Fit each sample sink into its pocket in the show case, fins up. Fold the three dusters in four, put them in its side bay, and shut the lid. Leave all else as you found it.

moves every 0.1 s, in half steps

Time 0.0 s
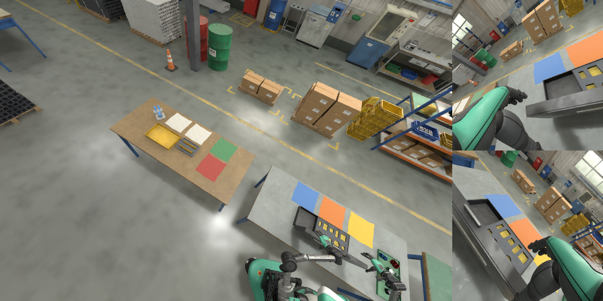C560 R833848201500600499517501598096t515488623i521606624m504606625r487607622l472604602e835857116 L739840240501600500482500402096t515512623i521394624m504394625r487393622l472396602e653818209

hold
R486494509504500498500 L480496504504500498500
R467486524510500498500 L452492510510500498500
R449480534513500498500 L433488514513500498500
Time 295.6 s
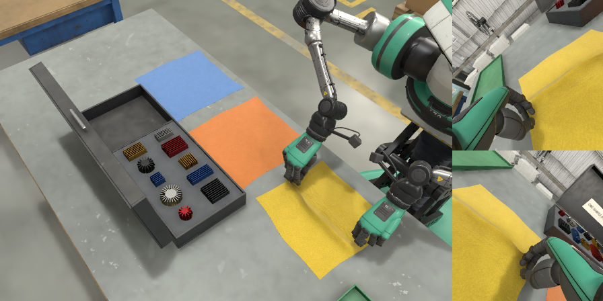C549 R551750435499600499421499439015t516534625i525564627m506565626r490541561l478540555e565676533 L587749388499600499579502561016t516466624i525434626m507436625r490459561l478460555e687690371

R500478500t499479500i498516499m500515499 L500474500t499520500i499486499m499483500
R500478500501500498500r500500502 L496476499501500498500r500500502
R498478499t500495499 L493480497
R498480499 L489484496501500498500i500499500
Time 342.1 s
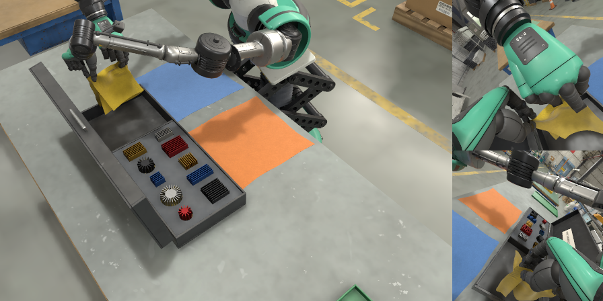C549 R422705512502600499561498421000t514538624i524550625m506553626r490543556l478542551e438688598 L402705497501600500562500421000t515466624i524451625m505452624r490457556l478458551e491684490

hold
hold
hold
hold
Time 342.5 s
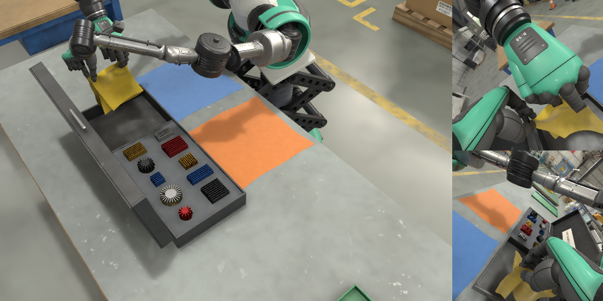C549 R422705512502600499561498421000t514538624i524550625m506553626r490543556l478542551e438688598 L402705497501600500562500421000t515466624i524451625m505452624r490457556l478458551e491684490

hold
hold
hold
hold
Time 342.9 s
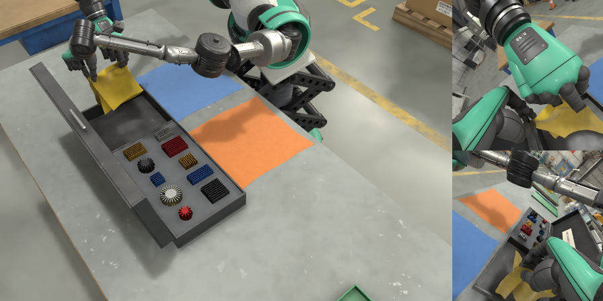C549 R422705512502600499561498421000t514538624i524550625m506553626r490543556l478542551e438688598 L402705497501600500562500421000t515466624i524451625m505452624r490457556l478458551e491684490

hold
R496502511 L496500511
R491504522 L491502522
R485504537 L483506536
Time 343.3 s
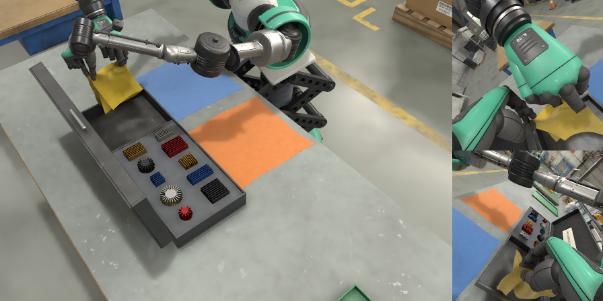C549 R420706515502600499561498421000t514538624i524550625m506553626r490543556l478542551e437689601 L401705500501600500562500421000t515466624i524451625m505452624r490457556l478458551e490684490

R479506546 L479506546
R478506549 L478506549
R478506549 L477506551
R478506549 L478506549499500502500
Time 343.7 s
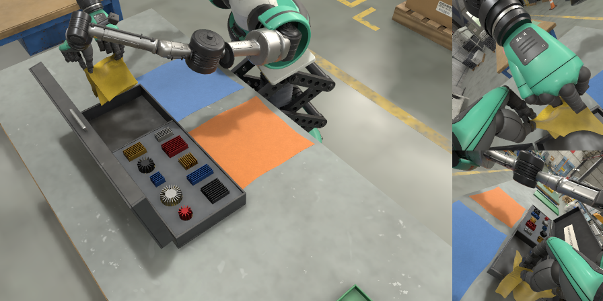C549 R416707525502600499561498420000t514538624i524550625m506553626r490543556l478542551e432692610 L396707511501600500562499421000t515466624i524451625m505452624r490457556l478458551e486685495

R478508549 L479508547
R481510548500500500500e486508546 L479508547
R479512546 L479510546
R482516540 L482518540
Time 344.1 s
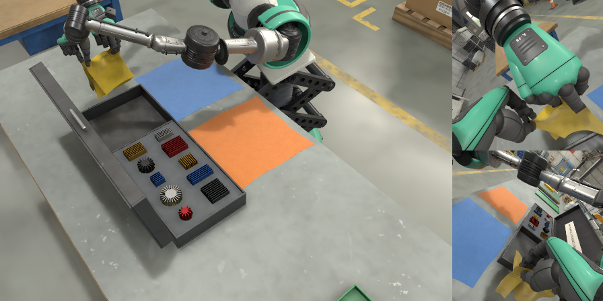C549 R411710535501600498561498420000t514538624i524550625m506553626r490543556l478542551e428694620 L391709521500600500562500421000t515466624i524451625m505452624r490457556l478458551e483685501

R485526533502500501500 L484528530
R485536522 L485536522
R488542513 L488542513
R494546504500500500500 L492546503e502516490
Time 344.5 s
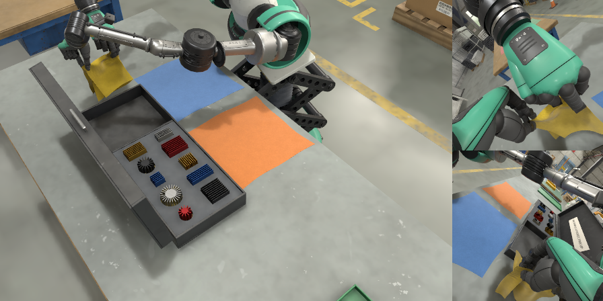C549 R408718540501600499561499420000t514538624i524550625m506553626r490543556l478542551e427699625 L388718525501600500562500421000t515466624i524451625m505452624r490457556l478458551e481689502

R498542495 L498542495
R504536484 L506534485
R512530475 L512530475
R519524464e503504482 L518524462
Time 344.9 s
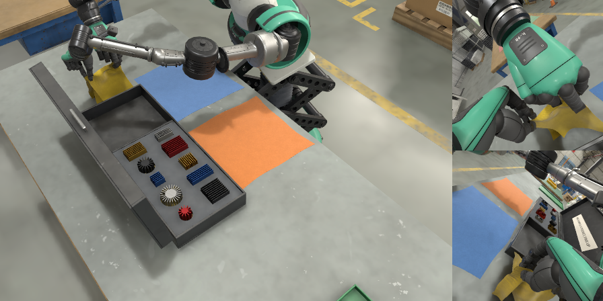C549 R409726536501600499561498420000t514538624i524550625m506553626r490543556l478542551e427703624 L389725521500600500562500421000t515466624i524451625m505452624r490457556l478458551e483692497

R524518458e504500474 L522518457
R525514454e506500470 L525516454
R525514454 L525514454
R525514454 L525514454
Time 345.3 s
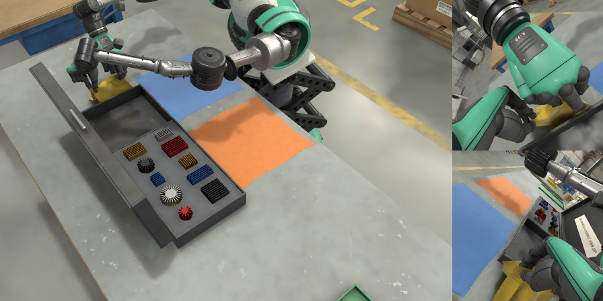C549 R414729526501600499561499420000t514538624i524550625m506553626r490543556l478542551e428704618 L394729511500600500562500421000t515466624i524451625m505452624r490457556l478458551e488695489

R527514455 L527514455
R527514455 L527514455
R529512456 L529512456e525504471
R531512456 L529510456e528502473
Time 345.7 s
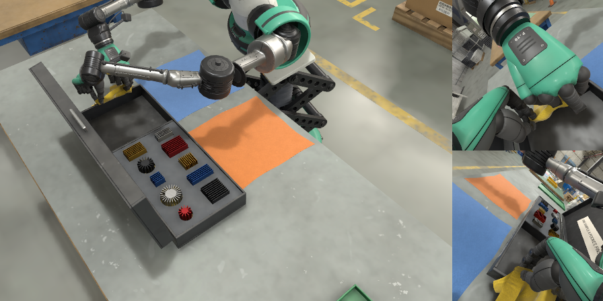C549 R420732516501600499561499420000t514538624i524550625m506553626r490543556l478542551e430704610 L400732501500600500562500421000t515466624i524451625m505452624r490457556l478458551e494697482

R530512458 L531510456e528504473
R530514458 L531514454i493518491
R531516456 L531516454
R532518459 L532520459
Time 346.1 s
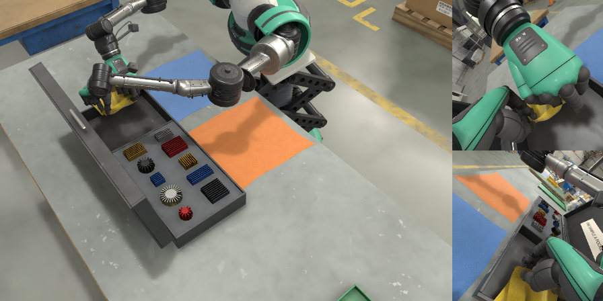C549 R427736507501600499561499420000t514538624i524550625m506553626r490543556l478542551e433705602 L407735492500600500562500421000t515466625i525452625m505453624r490457556l478458551e500698476

R531520461 L531520461
R530522463e516502472 L530520463500502500500i493516492
R530522463e515494474 L530522463
R531522461e518490473 L530524463
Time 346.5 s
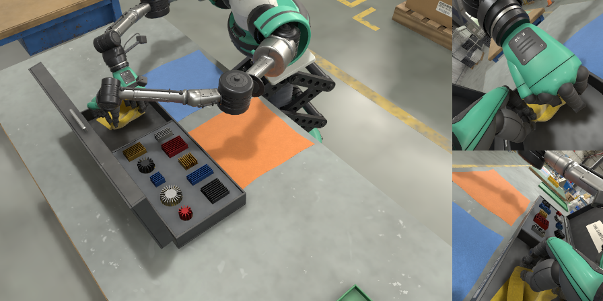C549 R433741498501600499561499420000t514538624i524550625m506553626r490543556l478542551e437705596 L413740484500600500561500421000t514466624i524452625m505453624r490457556l478458551e506701472

R530522463e520492471 L530522463i493517491
R527518466e521492474 L527520466
R525516471e519496475 L525518471
R517514479 L517514479i493516492m499513492
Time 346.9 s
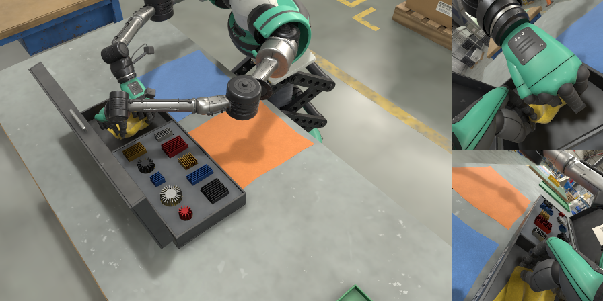C549 R439745491501600499561499420000t514538624i524550625m506553626r490543556l478542551e442704590 L419745477500600500561500421000t514465624i525453625m505453624r490457556l478458551e512704468

R512510486 L511508483
L506504491
R503500499
hold
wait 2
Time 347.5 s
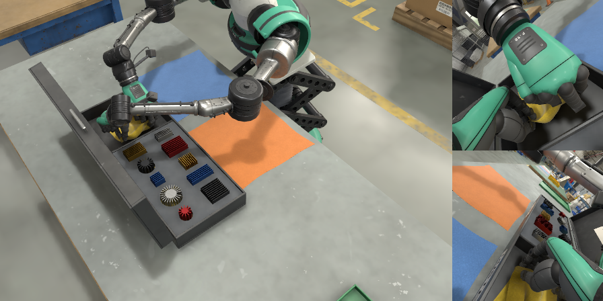C549 R440746490501600499561499420000t514538624i524550625m506553626r490543556l478542551e443704588 L420745475500600500561500421000t514465624i524452625m506453624r490457556l478458551e513704468

R502508501t505530486i496487494m499484491r500499501l500500501 L500508500t505468486i495515493m499510494r500500501l500500501
R502514501t503515494i498498497m500495495r500499502l501499503 L500514500500498500500t503483494i498503498m500499498r500501502l500500503
R500512500t502497499i500511500m501507498r500499505l501498507 L501512498t502500499i501489501m501486501r500501505l501502506
Rt502490501i500514501m501511499r500498505l500499504 Lt501507500i501485501m501483501r500502505
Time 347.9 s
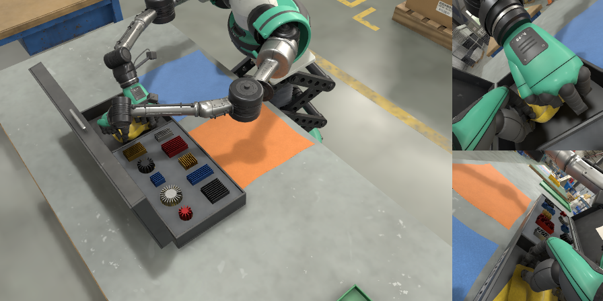C549 R440748490501600499561498420001t514540623i523555625m506556625r490542559l479540554e443705588 L420747475500600500562500421001t514463624i524448626m506447624r490458559l478459554e513705468

Rt501487502i500513500m500511500r500499504 Lt501510501i500484501m500485502
Ri500506500m500506501l500500502 Li499491499m500493501r500500502l500500502
Rt500497501i500501500r500500502 Lt500502500i500498499r500500502l500500502
Rt500500499r500500502 Lm500501500r500500502
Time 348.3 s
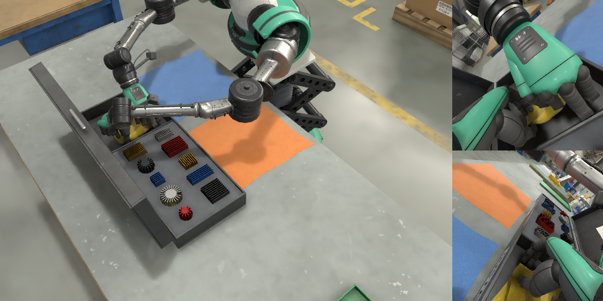C549 R440748490501600499560498420023t515527625i524566626m506566625r490541563l478540558e443706588 L420748475500600500562500421023t515472624i524434625m506434625r490459563l478460558e513705468

Rt500501500r500500502l501500501 Lr500500502
Rr500500502l501500501 Lr500500502l501500501
hold
Rr500499501l500499501 Lr500501501l500501501
Lr500501501
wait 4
L501498503
hold
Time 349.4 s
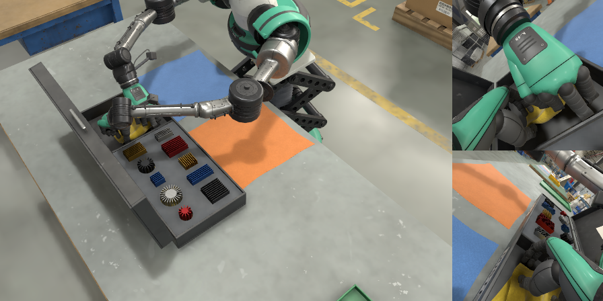C549 R440748490501600499560499420022t515528625i524566626m506566625r490540566l478539560e443706588 L420748475500600500562500421022t515472624i524435625m506435625r490460566l478461560e514705468

hold
hold
R502482501 L500486500
R502460501 L500470500
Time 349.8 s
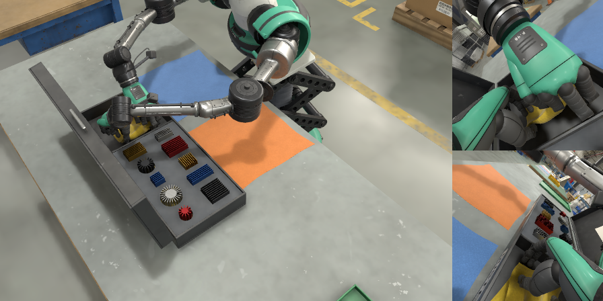C549 R440746490501600499561499420022t515528625i524566626m506566625r490540566l478539560e443705588 L420746475500600500562500421022t515472624i524435625m506435625r490460566l478461560e514705468

R501436503502498501500e509458495 L500450500e494476504
R500424506e509446495 L503440499e494470504
R493424517502504501500 L503436497e494472504
R487438532502510501500 L506440496e499478504
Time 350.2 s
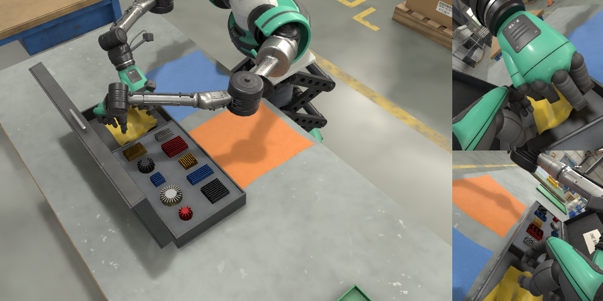C549 R439731492500600500559500419022t515528625i524566626m506566625r490540566l478539560e444696588 L420733474500600500562500421022t515472624i524435625m506435625r490460566l478461560e513700468

R475452550500516500500 L510444491500494500500e507478499
R469466567500522500500e447494582 L518452488501486498500
R467472575500524500500e451496590 L524458484500480500500
R467472575500524500500e462486588 L529464482500478500500
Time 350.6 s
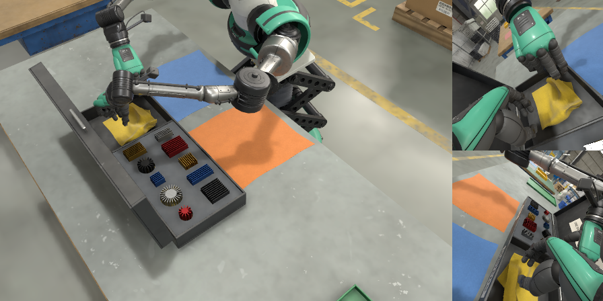C549 R432724507500600500546500411022t515528625i524566626m506566625r490540566l478539560e434692605 L424724471500600500570500429022t515472624i524435625m506435625r490460566l478461560e517695467

R469474572500526500500e472482586 L530470484500478500500
R471476566500526500500e480482576 L528474490500476500500
R472482558501528498500 L524482499500476500500
R474486548501530498500 L519486506500476500500
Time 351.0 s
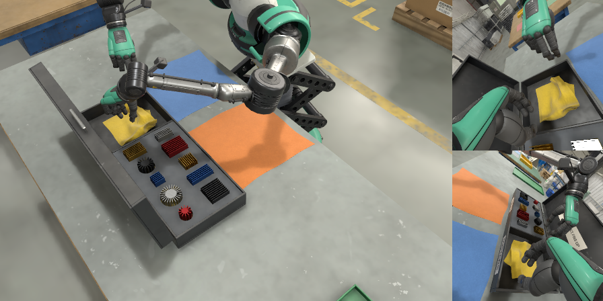C549 R426719520500600500526500403022t515528625i524566626m506566625r490540566l478539560e429689622 L430719470500600500582500442022t515472624i524435625m506435625r490460566l478461560e526694464

R479488541500530500500 L519490512500478500500
R480490539500530500500 L519490512500478500500
R479490541500530500500 L519490512500476500500
R477490540500530500500 L519490512500476500500
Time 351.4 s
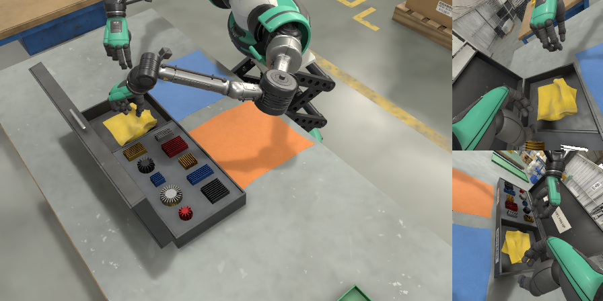C549 R421717529500600499503499400022t515528625i524566626m506566625r490540566l478539560e428687633 L434717472500600500590500457022t515472624i524435625m506435625r490460566l478461560e533694463

R478490539502532501500e506480543 L519490512500476500500
R480490539502532501500e509478542 L519490512500476500500
R480488539500530500500e508484540 L519492512500478500500
R480486539500530500500e510484539 L519488512500478500500
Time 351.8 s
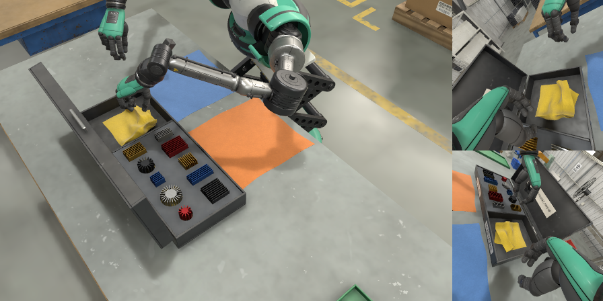C549 R416715537500600500480500402022t515528625i524566626m506566625r490540566l478539560e430683643 L438715475500600500596500474022t515472624i524435625m506435625r490460566l478461560e539693462

R481492536500528500500 L516492513500480500500
R484494530500524500500 L513494510500482500500
R487494523500518500500 L510492506500486500500
R491496516502512501500 L509494504500490500500
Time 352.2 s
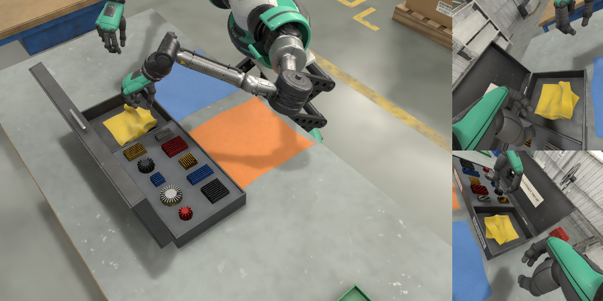C549 R413714543500600499464499407022t515528625i524566626m506566625r490540566l478539560e432681649 L441713477500600500599500486022t515472624i524435625m506435625r490460566l478461560e542693462

R496498509502506501500
hold
hold
L499500502
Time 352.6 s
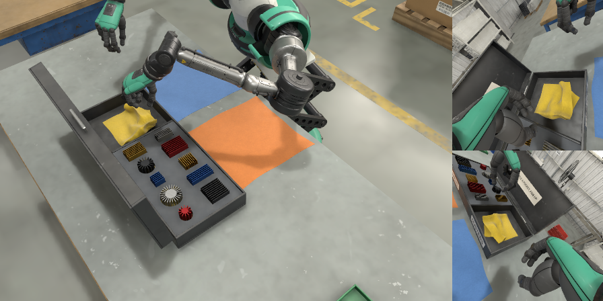C549 R413714544500600500463500407022t515528625i524566626m506566625r490540566l478539560e432681649 L441713477500600500599500487022t515472624i524435625m506435625r490460566l478461560e543693462

B499500500
B493498504
B481494512
B468490521
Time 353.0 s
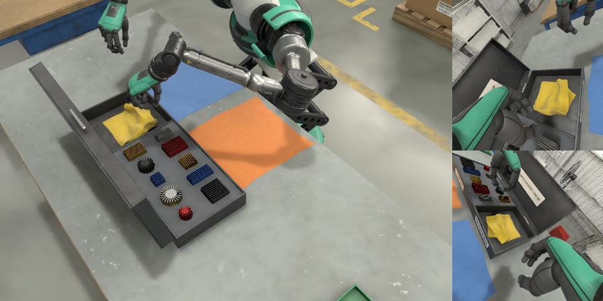C549 R415715544500600500464501407022t515528625i524566626m506566625r490540566l478539560e434681650 L444714477501600500599499488022t515472624i524435625m506435625r490460566l478461560e547693464

B456486529
B448483534
B443482537
B442481538
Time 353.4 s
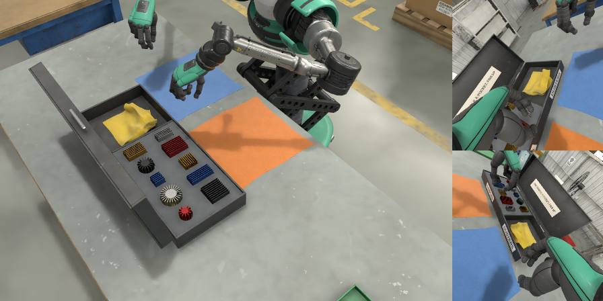C549 R442714548500600500475500403022t515528625i524566626m506566625r490540566l478539560e445681654 L478713485500600500600500500022t515472624i524435625m506435625r490460566l478461560e577693480

B443482537
B448483534
B457486528
B468490522
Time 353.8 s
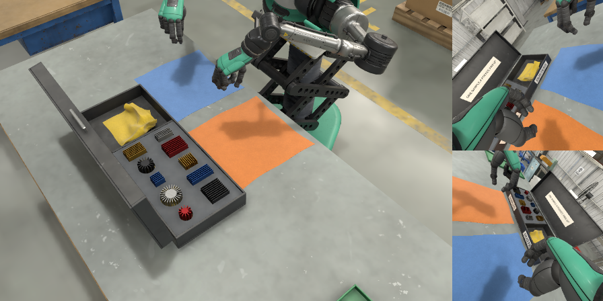C549 R463713554499600500484500401022t515528625i524566626m506566625r490540566l478539560e457681660 L505713495499600500600501509022t515472624i524435625m506435625r490460566l478461560e605693501

R493504495501500498500 B481494513
hold
hold
hold
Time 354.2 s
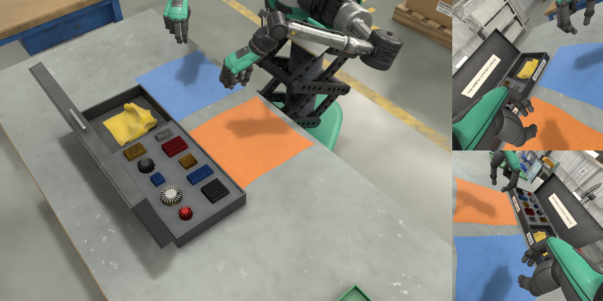C549 R465714554500600500486500401022t515528625i524566626m506566625r490540566l478539560e459681661 L508714496500600500599500511022t515472624i524435625m506435625r490460566l478461560e611694505

hold
R505494504
hold
hold
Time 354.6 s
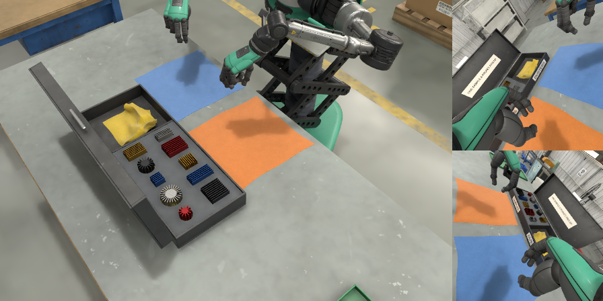C549 R466713555500600500486500401022t515528625i524566626m506566625r490540566l478539560e459681661 L508713496500600500599500511022t515472624i524435625m506435625r490460566l478461560e611693505

hold
hold
hold
R496506505500506500500t500496500i500503500m500503500 L494506509500496500500t500504500i500496500m500496500
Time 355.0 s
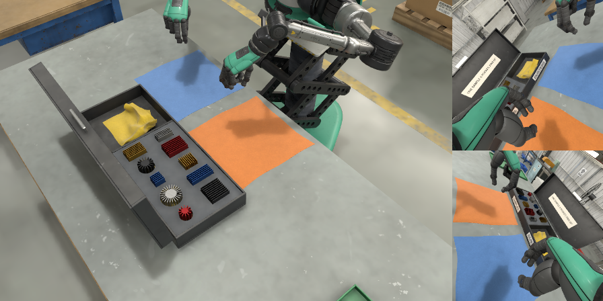C549 R465714555500600500485500401022t515528625i524566626m506566625r490540566l478539560e459681661 L508713496500600500599500511022t515472624i524435625m506435625r490460566l478461560e611693505

R490514509500512500500t500491500i500509500m500508500 L484514517500490500500t500510500i500490500m500490500
R481522514500520500500t500491500i500509500m500509500 L474524526500484500500
R477526519500526500500 L468528532500480500500
R477530521500528500500 L467532534500478500500
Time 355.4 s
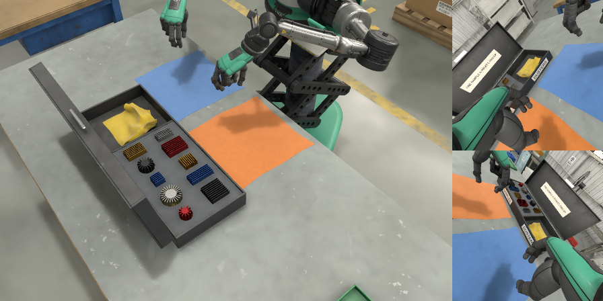C549 R461719558500600500470500405041t515519625i524575626m507575625r490540566l478539560e459682664 L502719502500600500597500523041t515481624i524425625m506425625r490460566l478461560e608693505

R477532519500528500500 L466532536499478502500
R477530519500530500500 L466532536499478502500
R475530518500530500500 L464532535500478500500
R475530518500528500500e502498512 L464532535498478499500e461486499
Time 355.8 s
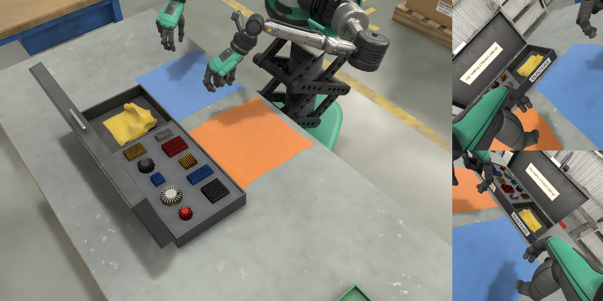C549 R456726562501600500449500414041t515519625i524575626m507576625r490540566l478539560e458683668 L495726510500600500592500539042t515482624i524425625m506425625r490460566l478461560e601693504

R477532521500528500500 L466532536498478499500e459488501
R477530521500528500500 L466530536500476500500e454492501
R477530519502528501500 L466532536500478500500
R477532519502528501500 L468534532500480500500
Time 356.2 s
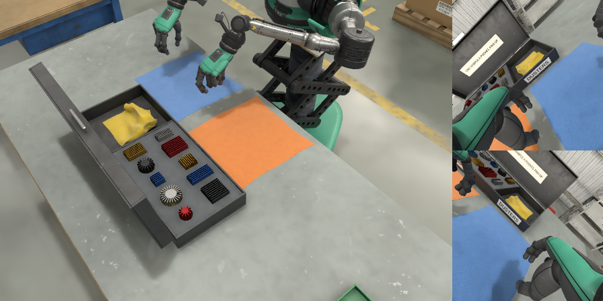C549 R451733566500600500432501426041t515519625i524575626m507576625r490540566l478539560e458683670 L488733517501600500584500554042t515482624i524425625m506425625r490460566l478461560e591691504

R477534519500528500500 L471538529499482502500
R481538516500524500500 L480542522499486502500
R485546511500518500500 L488548514500492500500
R491554505 L496548505500496500500
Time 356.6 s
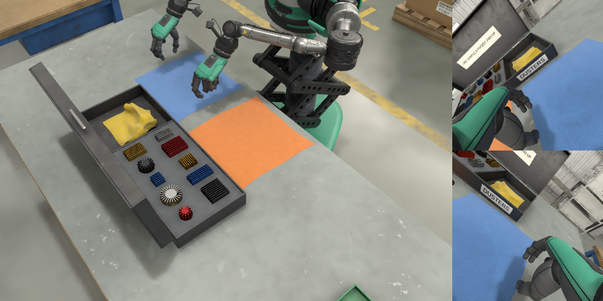C549 R447742569501600500421501438041t515519625i524575626m507576625r490540566l478539560e458686670 L483743521500600500579500561042t515482624i524425625m506425625r490460566l478461560e583693505

R497554501500504500500e496514494 L499546502
R502544501 L500534500
R502528501 L500524500e500500500
R500514500 L502510501e502494501
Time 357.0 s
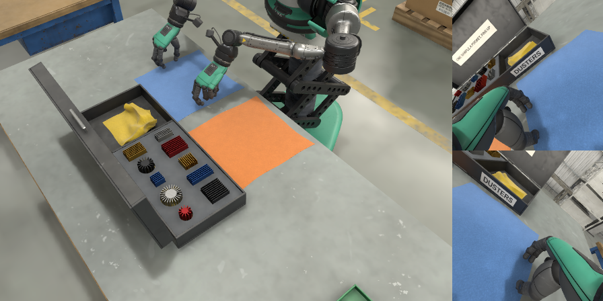C549 R447750569501600500421501439041t515519625i524575626m507576625r490540566l478539560e457689669 L483750521500600500579500561042t515482624i524425625m506425625r490460566l478461560e583695505

R500504500 L502502501
hold
hold
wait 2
R501500503
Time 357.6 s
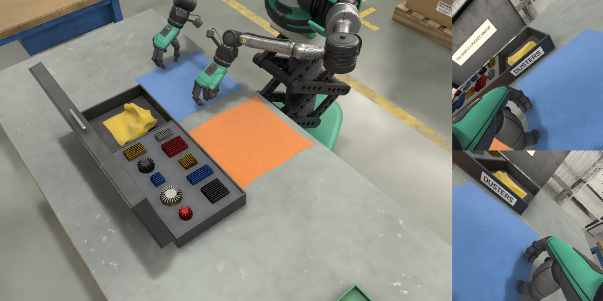C549 R447751569501600500421501439041t515519625i524575626m507576625r490540566l478539560e457689669 L483750521500600500579500561042t515482624i524425625m506425625r490460566l478461560e583695505

R499504502 L500502500
R500506500 L500506500
R500508500 L499508502
R502508501 L499508502
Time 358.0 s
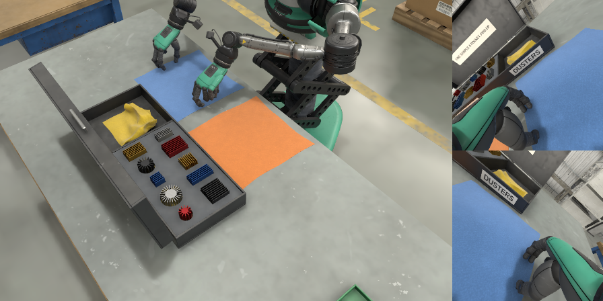C549 R447752569501600500421501439041t515519625i524575626m507576625r490540566l478539560e457690669 L483751521500600500579500561042t515482624i524425625m506425625r490460566l478461560e583695505

R502506501 L502508501
R500508500 L502508501
hold
R500510500502500501500 L500510500i499500500
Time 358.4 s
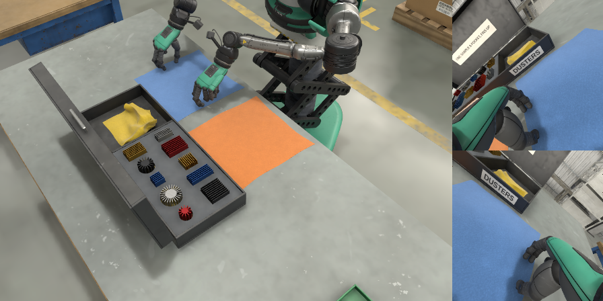C549 R447752569501600500421501439041t515519625i524575626m507576625r490540566l478539560e457690669 L483751521499600500579501561042t515481624i524425625m506425625r490460566l478461560e583696505

hold
Rt501499500
R500508500 Lt500501501
hold
Lm500499500
hold
Rt501498500 Lt501502500i501500500
Rm499499501
hold
Rm500499500 L500508500501500498500
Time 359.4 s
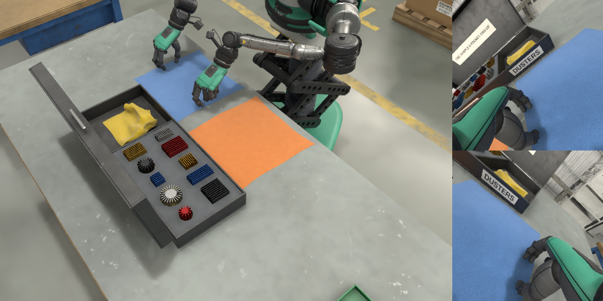C549 R447752569500600500421500439042t515518624i523575626m506575625r490540566l478539560e457690669 L483751521500600500579500561042t515481624i524425625m506424625r490460566l478461560e582696505

R499508502501500498500t501499500
Li500500501m500500501
hold
R500510500m500501500 L502510501
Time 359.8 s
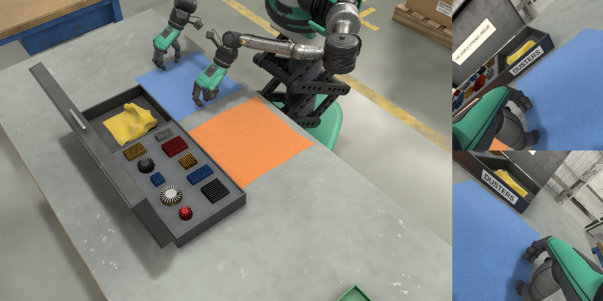C549 R447752569500600500421500439042t515518624i524575626m506575625r490540566l478539560e457690669 L483751521500600500579500561042t515482624i524425626m506425625r490460566l478461560e582696505

Rt501500500
Rm500501501 Lt500499500
hold
Rt501500501
Li500499500
L500510500501500498500m500499500
hold
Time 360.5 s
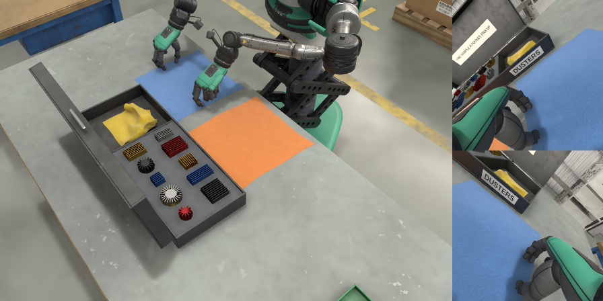C549 R447752569500600500421500439042t515518625i524575626m506575625r490540566l478539560e457690669 L483751522499600500579501561042t515482624i524425626m506424626r490460566l478461560e582696505

Rm500501500 L501510498500500500500
R500508500
hold
Rt500499500 Li500500499
Rm500501501
Lm500500499
hold
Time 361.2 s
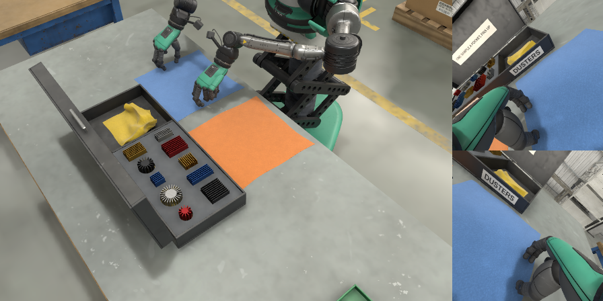C549 R447752569500600500421501439042t515518625i524575626m506575625r490540566l478539560e457690669 L483751522499600500579501562042t515482624i524425625m506424625r490460566l478461560e583696504

L500508500
Lm500500501
R499510502 Lt500501500i500500501
L501510498501500498500
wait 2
Rt500499500
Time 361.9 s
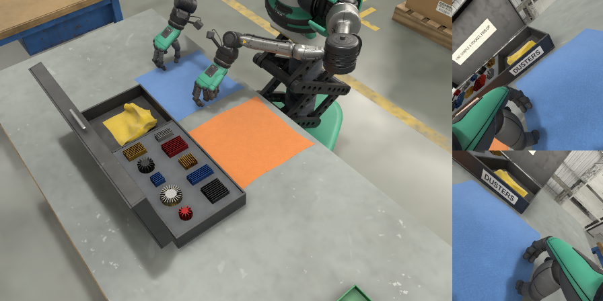C549 R447752569500600500421500439042t515518625i524575626m506575625r490540566l478539560e457690669 L483751522499600500579501562042t515482624i524425626m506425625r490460566l478461560e583696504

Rm500502500
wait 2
Rt500504500i500494500m500496500 Lt500496500i500506500m500505500
R498508499t500505500
Ri500494500m500495500 Lt500495500i500506500m500505500
R500510500t500505500i500494500m500495500 Lt500496500i500506500m500505500
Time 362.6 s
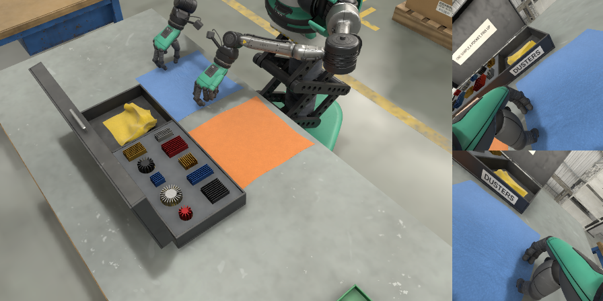C549 R447752569501600500421501439034t515522624i524570626m506572625r490540566l478539560e457690669 L483751521499600500579501562034t515479624i524430626m506430625r490460566l478461560e583696504

Ri500494500m500495500 Lt500496500i500506500m500505500
Rt500505500i500494500m500495500 L500510500t500496500i500506500m500505500
Rt500505500i500494500m500495500 Lt500496500i500506500m500505500
Rt500505500i500494500m500495500 Lt500496500i500506500m500505500
